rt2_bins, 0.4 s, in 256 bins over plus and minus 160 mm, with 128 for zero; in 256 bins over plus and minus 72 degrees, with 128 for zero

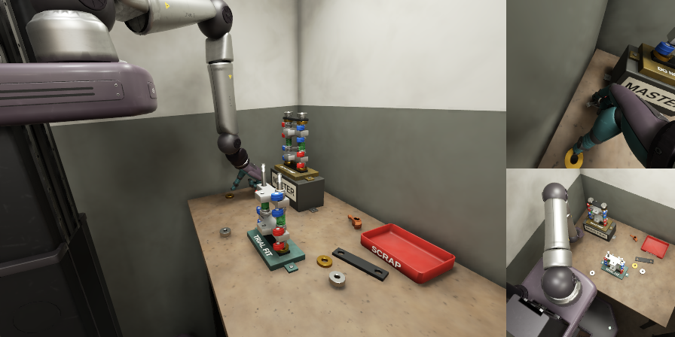R 433 293 24, -15 35 -92, 99 -2 -17, 71, tips 15 -12 123, 15 103 125, 6 44 74, -10 41 66, -21 39 60. Base. Camera 165 -512 372, 33 89 -30, 93 -36 -6

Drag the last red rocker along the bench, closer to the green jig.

0 116 121 129 126 131 129 64 128 128 128 128 129 128 128 128 128 128 128 128 128 128 128 128 128 128
